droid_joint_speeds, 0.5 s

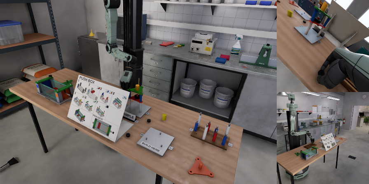R joints -95 -13 106 -33 -75 64, 142 374 20, 0 0 -100, 82 58 0, 9, tips 20 36 148, 21 75 149, 8 53 84, -14 48 74. Torso joints 822. Base. Camera 734 1510 734, -46 -74 -49, -86 52 2

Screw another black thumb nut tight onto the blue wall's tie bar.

[0.01, -0.02, 0.11, 0.01, -0.07, -0.06, 1.00, 0.000, 0.000, 0.000, 0.000, 0.000, 0.000, 0.000, 0.001, -0.010, 0.000, 0.003, -0.009, 0.000, 0.000, 0.000, 0.000]
